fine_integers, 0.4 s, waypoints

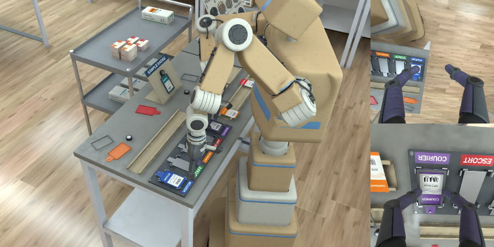R 269 -130 35, 0 0 -100, 41 91 0, 41, tips 0 -30 146, 0 28 145. L 325 334 225, 0 0 -100, 22 98 0, 53, tips 0 35 146, 0 -35 147. Base. Camera 292 1203 1204, 6 -75 -66, -100 -7 0
26944,-12986,3459,-6586,-30715,-47,4082,0,-2967,14552,0,2774,14546,32480,33371,22452,3422,31218,-16,5337,0,3534,14588,0,-3463,14671,0,0,0

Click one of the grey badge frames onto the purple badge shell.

26850,-13022,3968,-6581,-30723,-50,2563,0,-1341,14137,0,545,13865,32430,33329,22534,3418,31211,7,5327,0,3529,14595,0,-3529,14675,4,1,1
